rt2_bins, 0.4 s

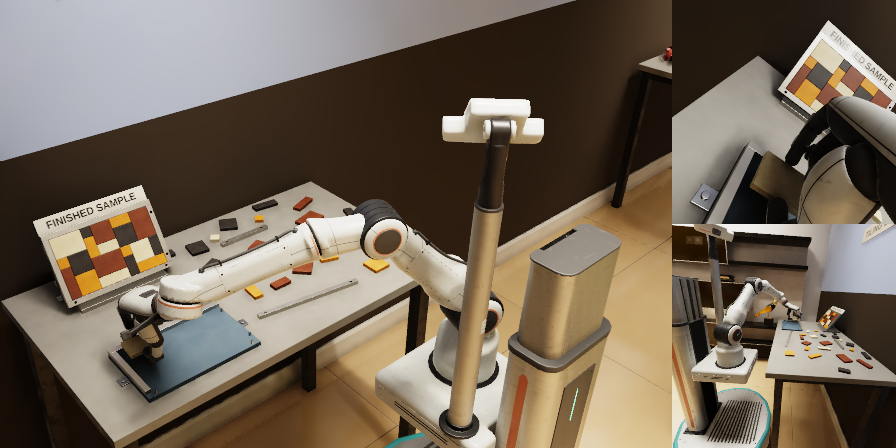R 477 627 893, 19 -1 -98, 98 0 19, 27, tips 23 33 156, 23 99 157, 9 64 89, -15 61 80, -31 60 72. Base. Camera -754 1153 1982, 64 -57 -52, -66 -75 2

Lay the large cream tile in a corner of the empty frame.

0 128 129 128 128 128 128 233 128 128 128 128 128 128 128 128 128 128 128 128 128 128 128 128 128 128
